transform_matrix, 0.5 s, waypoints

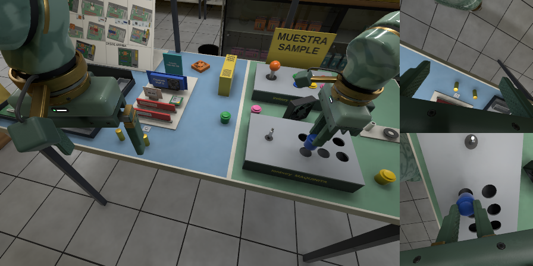R 441 -269 115, 1 0 -100, 98 -17 1, 23. L 350 160 202, 0 0 -100, 0 100 0, 110. Base. Camera 165 0 463, 63 0 -77, 0 -100 0
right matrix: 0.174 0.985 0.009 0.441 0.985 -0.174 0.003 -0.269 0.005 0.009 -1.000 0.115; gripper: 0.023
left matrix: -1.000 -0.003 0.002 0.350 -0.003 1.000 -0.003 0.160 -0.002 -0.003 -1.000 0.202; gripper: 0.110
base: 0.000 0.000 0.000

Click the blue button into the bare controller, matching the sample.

right matrix: 0.175 0.985 0.009 0.441 0.985 -0.175 0.003 -0.270 0.005 0.009 -1.000 0.094; gripper: 0.012
left matrix: -1.000 -0.003 0.003 0.350 -0.003 1.000 -0.002 0.160 -0.003 -0.002 -1.000 0.201
